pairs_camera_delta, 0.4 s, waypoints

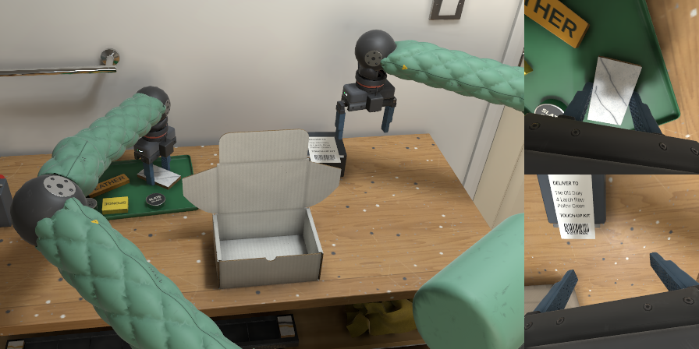R 241 -107 1391, -3 79 62, 96 -16 24, 110. L -269 -2 1502, -3 79 62, 50 -52 69, 54. Base. Camera 952, 3 -79 -62

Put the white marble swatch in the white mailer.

R: position x=+0 y=+0 z=-1 rotation rx=+0.0 ry=+0.0 rz=+0.0 | L: position x=+11 y=+23 z=-138 rotation rx=-0.2 ry=+6.9 rz=+5.3 grip=-3
